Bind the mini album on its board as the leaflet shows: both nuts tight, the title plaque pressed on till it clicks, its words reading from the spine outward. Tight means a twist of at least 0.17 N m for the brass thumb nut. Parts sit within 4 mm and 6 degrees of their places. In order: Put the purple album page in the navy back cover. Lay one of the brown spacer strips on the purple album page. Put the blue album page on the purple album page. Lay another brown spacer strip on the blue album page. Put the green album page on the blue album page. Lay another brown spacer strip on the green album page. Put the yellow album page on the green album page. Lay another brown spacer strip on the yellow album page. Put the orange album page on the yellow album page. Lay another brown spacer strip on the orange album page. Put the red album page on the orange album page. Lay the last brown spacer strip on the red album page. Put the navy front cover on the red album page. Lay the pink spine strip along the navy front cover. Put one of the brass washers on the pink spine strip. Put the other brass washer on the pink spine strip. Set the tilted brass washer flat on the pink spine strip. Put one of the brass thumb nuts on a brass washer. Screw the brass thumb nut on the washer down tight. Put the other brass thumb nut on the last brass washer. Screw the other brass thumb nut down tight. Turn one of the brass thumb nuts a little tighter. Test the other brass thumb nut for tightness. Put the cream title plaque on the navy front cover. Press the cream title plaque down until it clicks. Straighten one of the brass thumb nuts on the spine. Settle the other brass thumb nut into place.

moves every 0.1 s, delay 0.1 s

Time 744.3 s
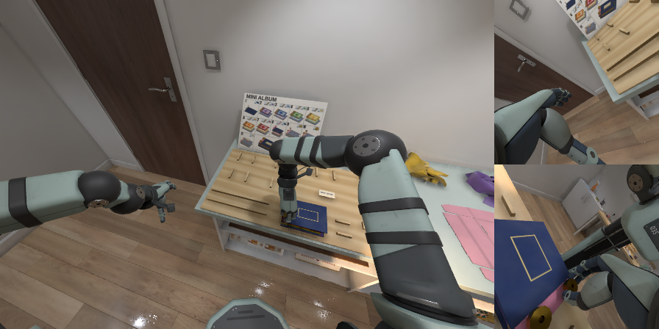C545 R538634324501600500500500400019t512523604i520553605m505555605r491536547e559548306 L435622326500600500507500400081t513525594i518396595m504395596r489395593e389542262

R500499499500488500500i500501500m500501500
R500499498500478500500t500496500i500504500m500504500
R500499498500462500500t500493500i500508500m500506500r500499503
R501498498501451500500t500493500i500508500r500498505
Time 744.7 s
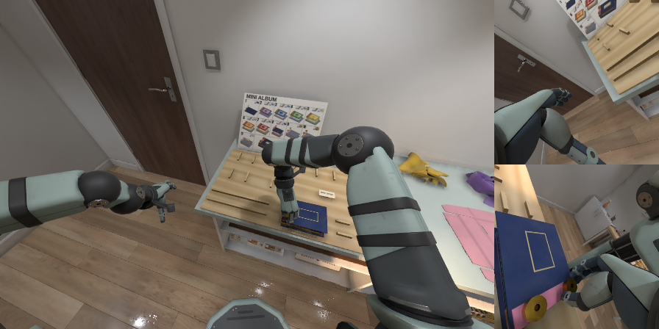C545 R538634323500600499527499404024t512520604i520556605m505558605r491536547e552545305 L434622326500600500507500400081t513525594i518396595m504395596r489395593e389542262

R501498498501448500500t501497500i500505500r501498506
R502498498500447500500r500499505
R503498499500446500500
R502499499501447500500t500501500r500500502
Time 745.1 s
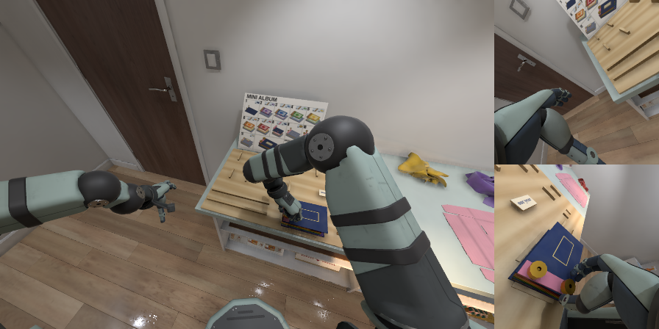C545 R538633323501600500589499454034t512516604i520562605m505562605r491534554e536537298 L435622326500600500507500400081t513525594i518396595m504395596r489395593e390542262

R501500499501447500500
R501500499500447500500
R501499499500447501500
R501499500500447501500
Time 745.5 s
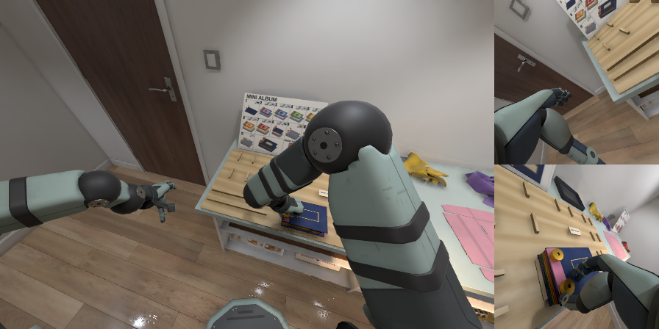C545 R539633323501600500597499524033t512516604i520562605m505562605r492534555e531527290 L435622326500600500507500400081t513525594i518396595m504395596r489395593e390542262

R501499500501447501500
R501499500501449501500e530490501
R501499500501455501500
R501500501500460501500
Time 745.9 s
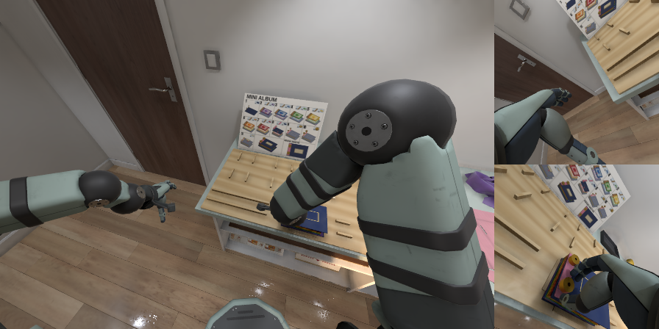C545 R539633324500600500543500590033t512517604i520562605m505562605r492534555e539521287 L435622326500600500507500400081t513525594i518396595m504395596r489395593e390542263

R501500500500462500500
R501499500500464500500
R501499500501465500500
R501499500501464500500
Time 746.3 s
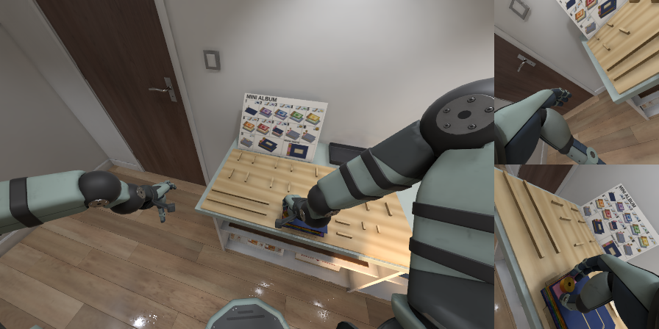C545 R538633324500600499488500599033t512517604i520562605m505562605r492534555e564521288 L435622326500600500507500400081t513525594i518396595m504395596r489395593e390542262

R500499500500462500500
R500499500500461501500e538514490
R500499499501457501500
R499499499501451500500
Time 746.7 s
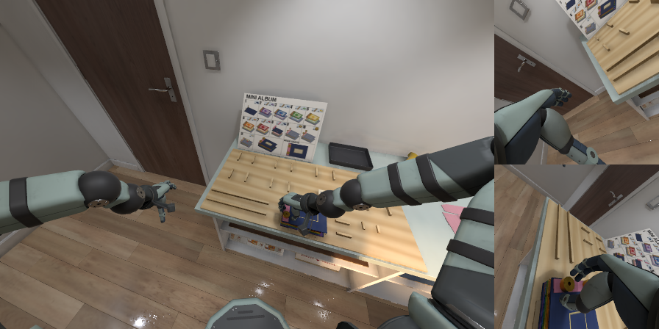C545 R538633324499600499436500577033t512517604i520562605m505562605r492534555e588527284 L434622326500600500507500400081t513525594i518396595m504395596r489395593e389542262

R499500499500447500500
R500500500500446500500
R500499499500445500500
R499499498500446500500
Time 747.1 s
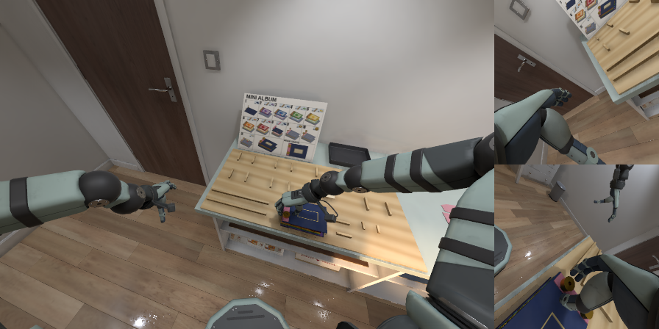C545 R538633324500600500400500507033t512517604i520562605m505562605r492534555e590531287 L434622326500600500507500400081t513525594i518396595m504395596r489395593e389542262

R499500497500446500500
R499500497500446500500
R500500498500446500500
R500501498500446500500
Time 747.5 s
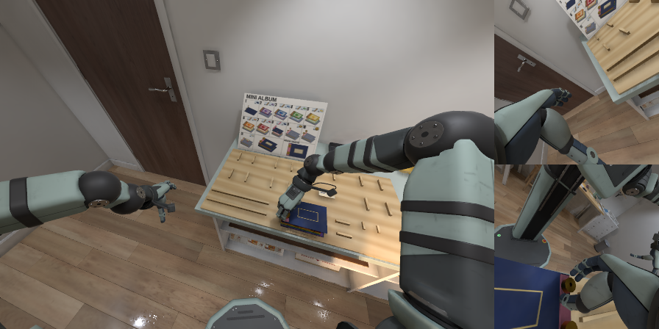C545 R538633324500600500428500431033t512517604i520562605m505562605r492534555e574534296 L435622326500600500507500400081t513525594i518396595m504395596r489395593e389542262

R500501498500447500500
R500501498500447500500
R500500498500456500500
R500500498500470500500
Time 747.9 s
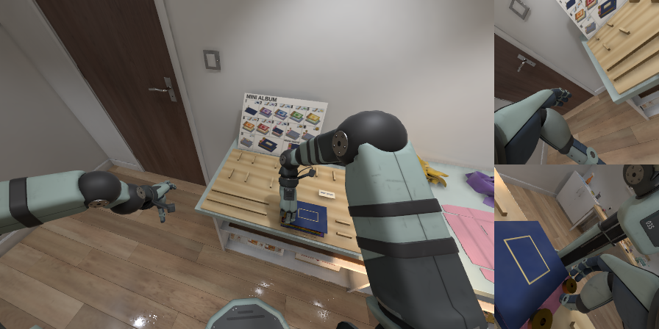C545 R538634323500600500499500400033t512517604i520562605m505562605r492534555e547535300 L435622326500600500507500400081t513525594i518396595m504395596r489395593e390542262

R502500499500483500500
R502500499500492500500
R502500499500497500500
R501500499500499500500
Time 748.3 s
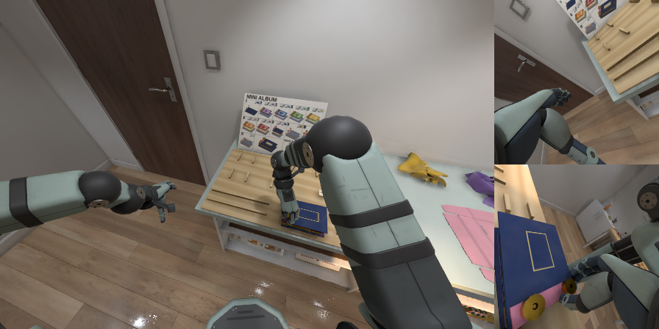C545 R538634323500600500522499403033t512517604i520562605m505562605r492534555e535536298 L435622326500600500507500400081t513525594i518396595m504395596r489395593e390542262

hold
hold
hold
R501500499t500503500i500497500m500497500
Rt500505500i500496500m500495500
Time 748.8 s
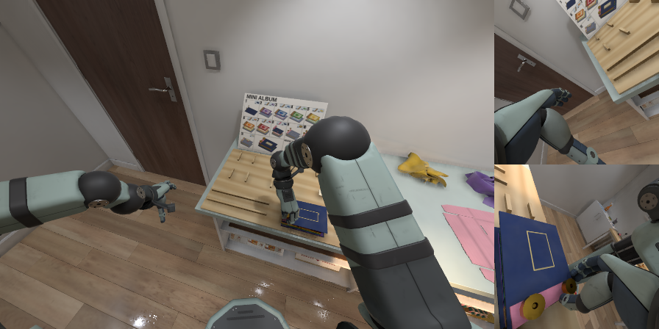C545 R538634323501600499523499403033t512517604i520562605m505562605r492534555e534536298 L435622326500600500507500400081t513525594i518396595m504395596r489395593e390542262

Ri500496500
Rt500504500i500496500m500495500
Rt500504500i500496500m500495500
Rt500499500i500496500m500495500
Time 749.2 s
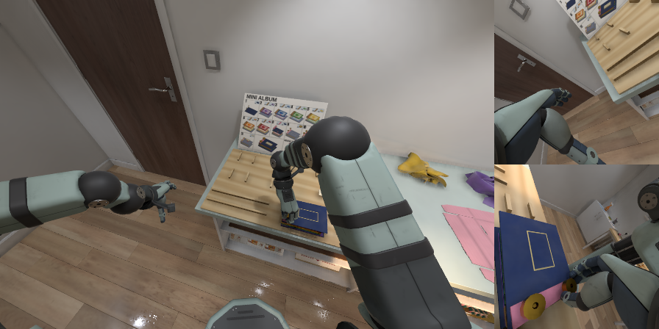C545 R538634323501600499523499403023t513521604i520557605m505556605r492534555e534537298 L435622326500600500507500400081t513525594i518396595m504395596r489395593e390542262

Ri500496500m500495500
Ri500496500m501500500
Ri500496500
hold
R501500499500505500500t501507499i499498499m500495499
R500500499500512500500t501513497i499495498m499492497r500500498
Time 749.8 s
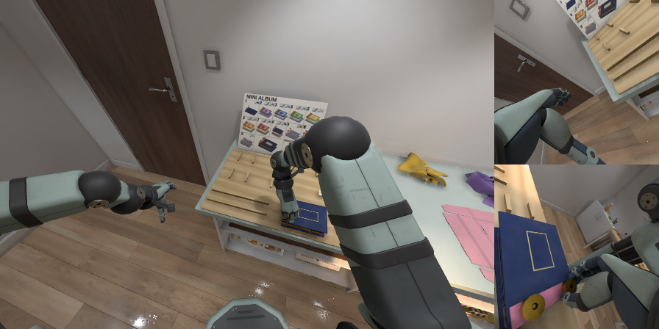C545 R538634323501600499523499403021t512519604i520553606m506554605r492534555e534536298 L435622326500600500507500400081t513525594i518396595m504395596r489395593e390542262

R501500500500526500500t501510498i499497499m499494498
R501500500501542500500t501511498i499495499r500500497
R501500500501552500500i499495498m500494498
R501499500500554500500t501511498i499494498r500500498e567499496
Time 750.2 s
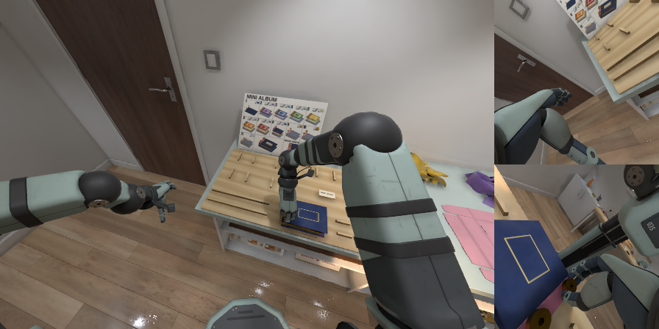C545 R538634323501600500484500401018t512522604i520553605m505553605r492534553e550536300 L435622326500600500507500400081t513525594i518396595m504395596r489395593e390542262

R501500500500554500500t501513496i499493497m500492497r500500498
R502500500500553500500t502514496i499492498r500500498
R502499500500554500500t502515495m499491496r500500498
R502500500500554500500r500501498
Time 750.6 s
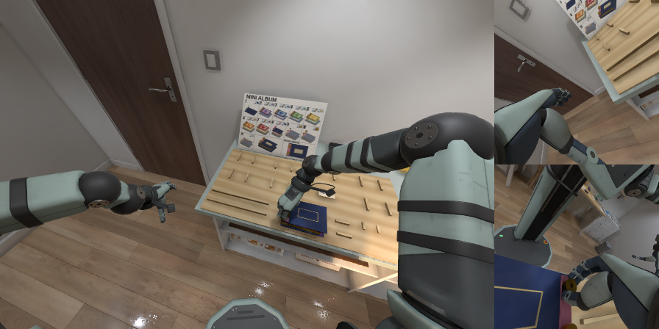C545 R537634324500600499416500445017t512523604i520552605m505553605r492534550e576534296 L435622326500600500507500400081t513525594i518396595m504395596r489395593e389542262

R502500499500554500500t503515496i498492497r500501498
R502500499500554500500
R502500499500553500500
R502500499500555499500r500501499
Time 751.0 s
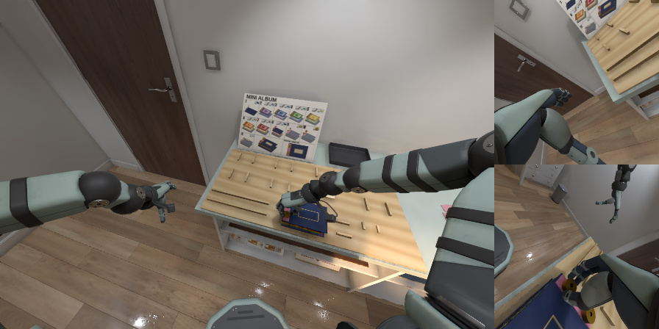C545 R538634324499600499403499524017t512523604i520552605m505553605r492535548e591532287 L434622326500600500507500400081t513525594i518396595m504395596r489395593e389542263

R502500499500551499500
R502500498500544499500
R501500498500540499500
R501501498500537499500
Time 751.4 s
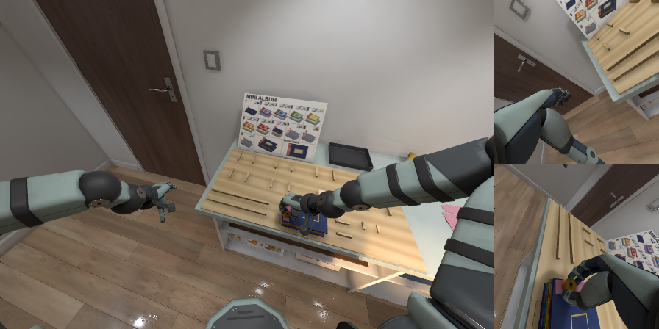C545 R538634324499600500447500585017t513523604i520553605m505552605r492536547e586527285 L435622326500600500507500400081t513525594i518396595m504395596r489395593e390542263

R501501498500535499500e436487510
R501501498500535500500t500513496m500493497r500501499
R502501498500536500500t500514496m500492497
R502501498500538500500
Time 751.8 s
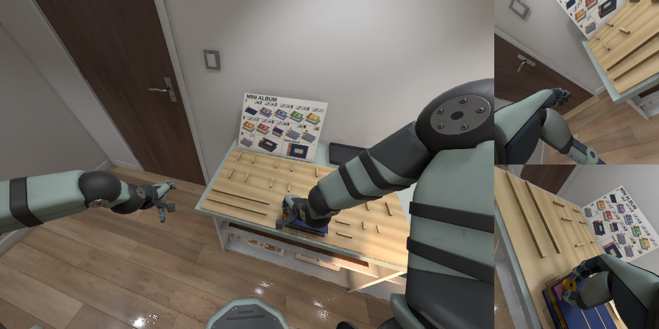C545 R538634324500600500499500600017t513523604i520553605m505552605r492536547e560521289 L435622326500600500507500400081t513525594i518396595m504395596r489395593e390542262

R502501498500540500500
R502501498499545500500
R502501498499551500500e479515508
R501501498500554500500
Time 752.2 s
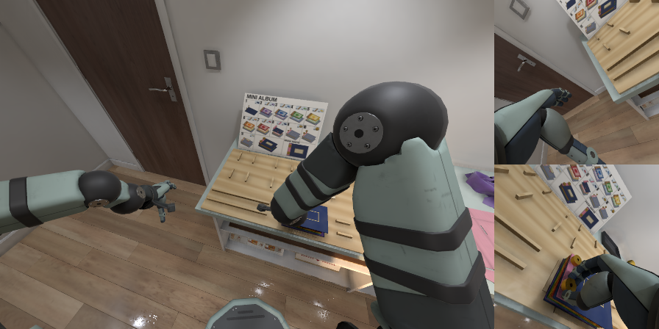C545 R539634324500600500557500582017t512523604i520553605m505552605r492537546e536522287 L435622326500600500507500400081t513525594i518396595m504395596r489395593e390542263

R501501498500555500500
R501501498500554500500
R500501498500554500500
R500501498499555500500
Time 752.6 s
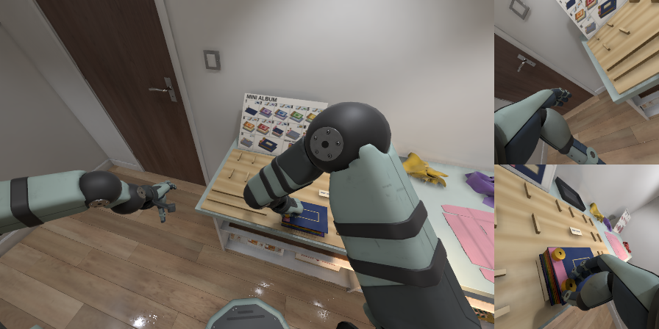C545 R539634324501600501599499514017t512522604i520552605m505551605r492537546e532529292 L435622326500600500507500400081t513525594i518396595m504395596r489395593e390542263

R500501499499554501500
R500501499500554501500
R500501499500552501500
R501500500500540501500
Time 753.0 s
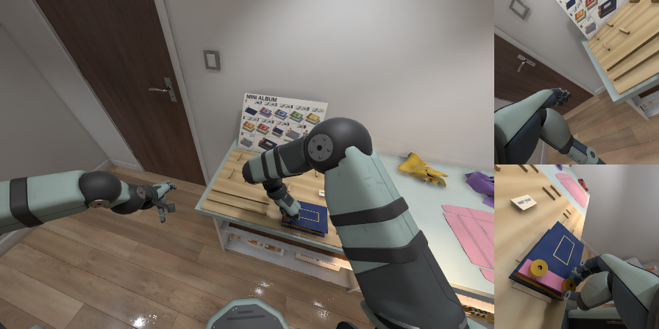C545 R538634323501600500577499436017t512523604i520552605m505551605r492537546e537539300 L435622326500600500507500400081t513525594i518396595m504395596r489395593e390542262

R501500500499526501500
R501500500500513501500t501513496i499494498m500495498
Rt501510497m500496498
R501500499500500500500
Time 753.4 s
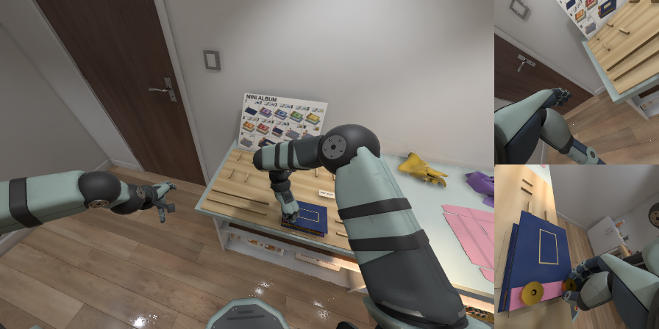C545 R538634323501600500543499410017t511523604i520552605m505552605r492537546e545543304 L435622326500600500507500400081t513525594i518396595m504395596r489395593e389542262

Ri499495499
hold
Rt501508498i499496499m500496499
R501500499500499500500t500503499i499498499m500498499
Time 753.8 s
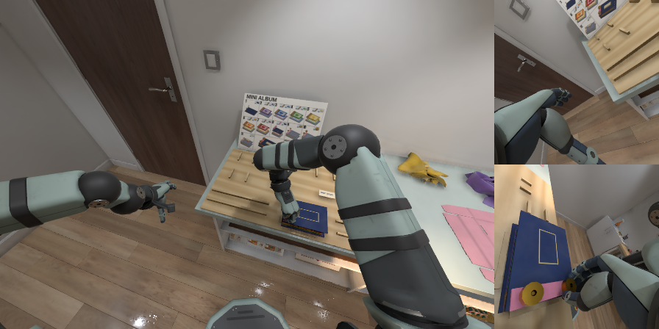C545 R538634323501600499543499410017t511523604i520553605m505552605r492537546e545544304 L435622326500600500507500400081t513525594i518396595m504395596r489395593e390542262

R501500499500498500500t500499500i500500499m500500499
R501500499501497500500i500501500m500501500
R501500499501495501500t500499500
R501499500500490501500t500499500i500501500m500501500
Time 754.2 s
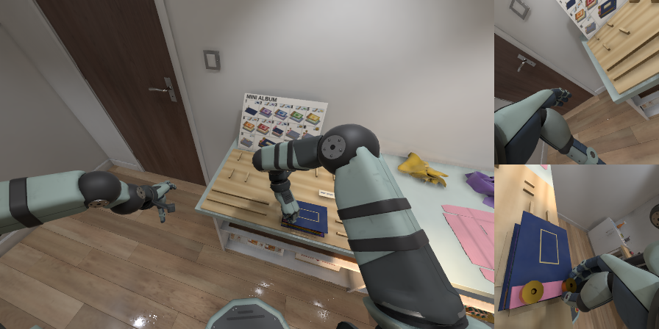C545 R538634323501600500546500411020t511521604i520554605m505553605r492537546e545543304 L435622326500600500507500400081t513525594i518396595m504395596r489395593e390542262

R502499499500483500500t500497500i500502500m500503500
R501499499500469500500t500495500i500507500m500509500r500499502
R501498499500455500500t501496500i500507500m500509500r500498505
R502498498501449500500m500506500r500498506
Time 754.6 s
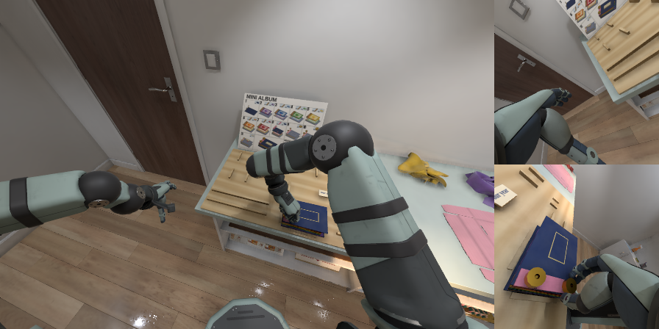C545 R538634323500600500576499435028t511518604i520558605m505559605r492536547e539540301 L435622326500600500507500400081t513525594i518396595m504395596r489395593e390542262

R502498498501447500500r500498506
R502499499500447500500r500499504
R502500500500447500500r500500503
R501500500500447501500
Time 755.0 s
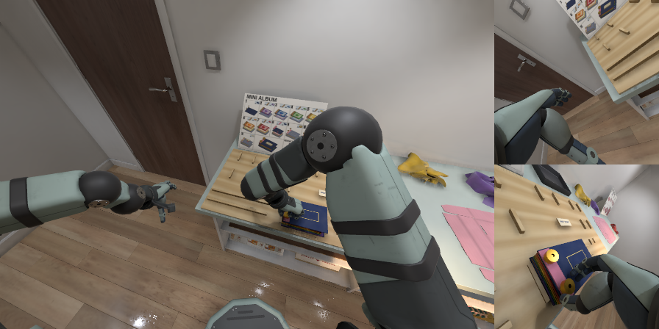C545 R539634324501600500599499510033t512516604i520562605m505563605r492534554e532531293 L435622326500600500507500400081t513525594i518396595m504395596r489395593e390542263

R500499500500447501500r500500501
R501499500501447501500
R501499500501449501500
R501499500500453501500
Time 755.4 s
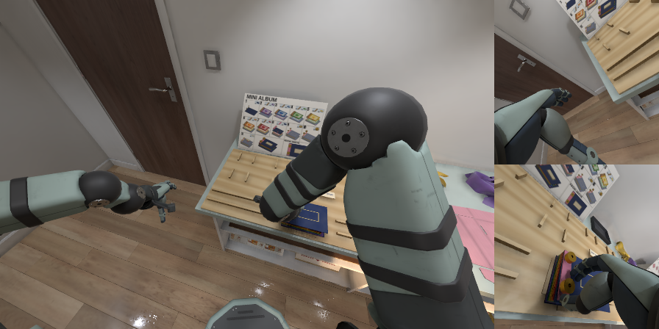C545 R539634324500600500569500573034t512516604i520562605m505563605r492534555e535523287 L435622326500600500507500400081t513525594i518396595m504395596r489395593e390542263

R501499500501459500500
R501500500501463500500
R500500500500465501500
R501499500500465501500
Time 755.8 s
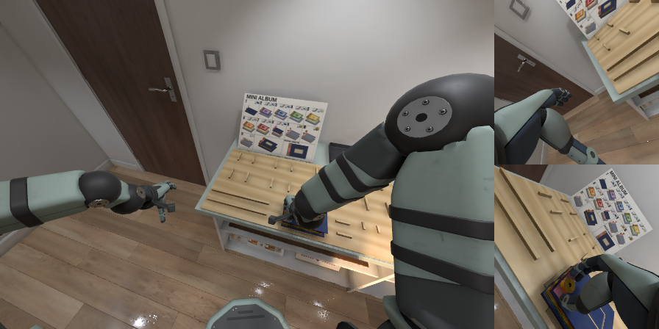C545 R538634324500600500504500600034t512516604i520562605m505563605r492534555e554520288 L435622326500600500507500400081t513525594i518396595m504395596r489395593e390542263

R501499499500465500500
R501499499500463500500
R500499500501460500500e543515489
R500499500501456500500
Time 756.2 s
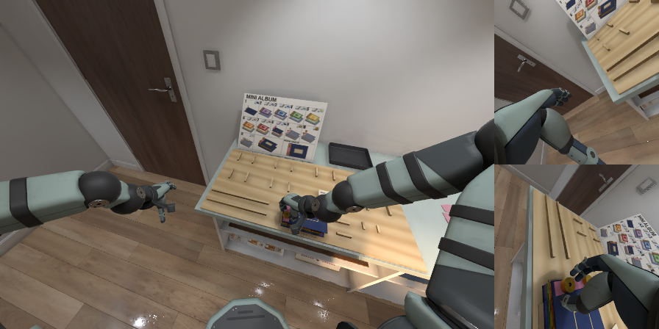C545 R538634324499600499451500587034t512516604i520562605m505563605r492534555e583525286 L434622326500600500507500400081t513525594i518396595m504395596r489395593e389542262

R499499500500451500500
R499499499500448500500
R500500499501447501500
R500500499500447501500
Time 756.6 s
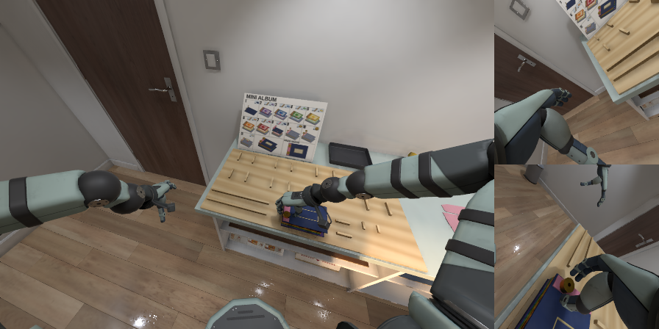C545 R538633324500600500405500531034t512516604i520562605m505563605r492534555e591530285 L434621326500600500507500400081t513525594i518396595m504395596r489395593e389542262

R500500498500447500500
R499500497500447500500
R499500497500447500500
R499500498500447500500
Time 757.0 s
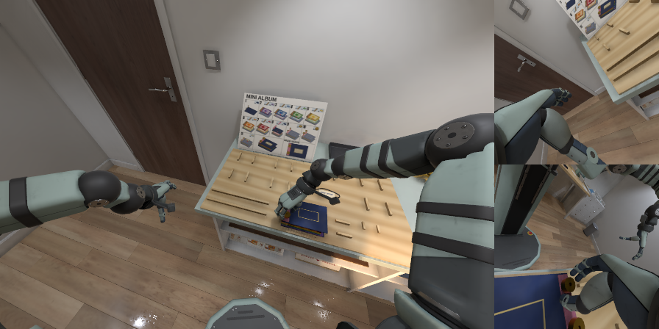C545 R538633324499600500412500452034t512516604i520562605m505563605r492534555e580533293 L434622326500600500507500400081t513525594i518396595m504395596r489395593e389542262

R500500498500447500500
R500501498500447499500
R500501498500447499500
R500500498500453500500
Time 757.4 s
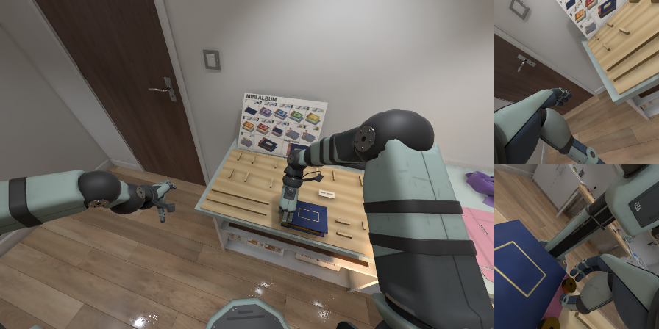C545 R538634324500600500475500403034t512516604i520562605m505563605r492534555e556535300 L435622326500600500507500400081t513525594i518396595m504395596r489395593e389542262

R500500498500466500500
R501500499500480500500
R502500499500490500500
R502500499500495500500
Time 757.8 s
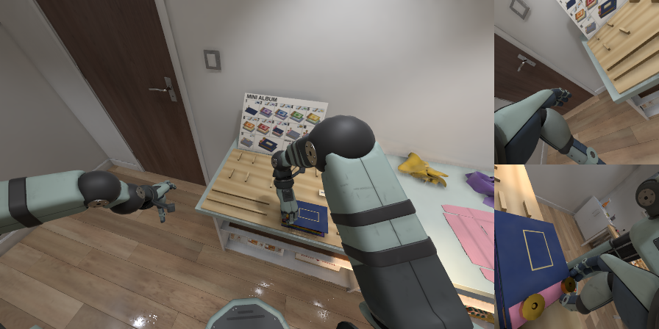C545 R538634324501600500519500402034t512516604i520562605m505563605r492534555e537536298 L435622326500600500507500400081t513525594i518396595m504395596r489395593e390542262

R501500499
hold
hold
hold
R502501499t501502500i500498500m501498500
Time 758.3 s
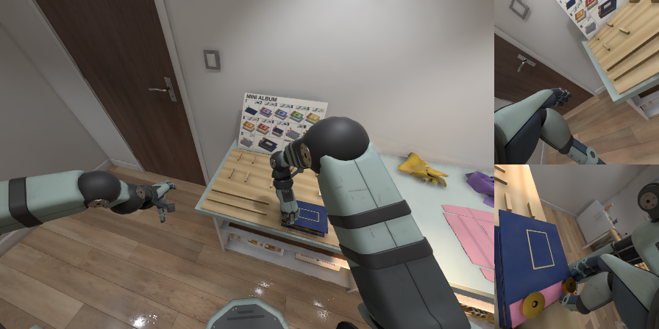C545 R538634323501600500523499403034t512516604i520562605m505563605r492534555e534537298 L435622326500600500507500400081t513525594i518396595m504395596r489395593e390542262

R503501499t501504500i500496500m501496500
Rm500496500
R502500499t500503500i500496500m500496500
Rt500503500i500496500m500496500
